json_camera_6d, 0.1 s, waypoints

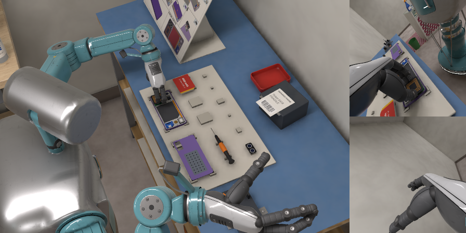R 182 111 798, 83 -53 14, 52 66 -54, 96, tips 15 -12 123, 21 106 124, 4 106 125. L -58 -71 1700, 9 63 77, -38 -70 61, 27, tips 14 -25 125, 24 -65 125, 7 -68 126. Base. Camera 1305, -9 -63 -78
{"right": {"position": [0.182, 0.111, 0.798], "rotation": [-0.193, -0.524, -0.830, 0.519, 0.663, -0.539], "gripper": 0.096, "thumb": [0.015, -0.012, 0.123], "index": [0.021, 0.106, 0.124], "middle": [0.004, 0.106, 0.125]}, "left": {"position": [-0.058, -0.071, 1.700], "rotation": [-0.921, 0.348, -0.173, -0.378, -0.697, 0.609], "gripper": 0.027, "thumb": [0.014, -0.025, 0.125], "index": [0.024, -0.065, 0.125], "middle": [0.007, -0.068, 0.126]}, "base": [0.000, 0.000, 0.000]}

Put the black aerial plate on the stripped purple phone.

{"right": {"position": [0.182, 0.111, 0.798], "rotation": [-0.193, -0.524, -0.830, 0.519, 0.663, -0.539], "gripper": 0.096, "thumb": [0.015, -0.012, 0.123], "index": [0.021, 0.106, 0.124], "middle": [0.004, 0.106, 0.125]}, "left": {"position": [-0.058, -0.070, 1.701], "rotation": [-0.920, 0.343, -0.188, -0.383, -0.697, 0.606], "gripper": 0.013, "thumb": [0.016, -0.037, 0.122], "index": [0.023, -0.061, 0.124], "middle": [0.006, -0.062, 0.124]}, "base": [0.000, 0.001, 0.000]}
